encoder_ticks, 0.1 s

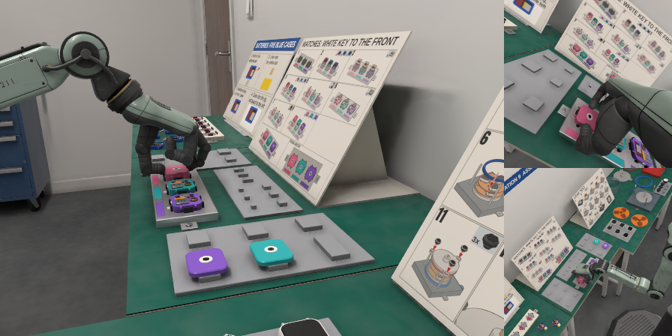R joints -33 -5 112 -4 -68 13, 470 266 820, 1 7 -100, 93 38 4, 23, tips 23 28 127, 24 85 130, 8 54 76, -13 52 67. Torso joints 672. Camera 710 -461 1050, -12 95 -28, 99 12 -3
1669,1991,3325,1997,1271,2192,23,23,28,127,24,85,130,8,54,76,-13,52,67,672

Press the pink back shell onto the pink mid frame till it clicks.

1668,1993,3315,1996,1269,2192,7,24,43,124,26,69,124,8,53,77,-13,51,68,671
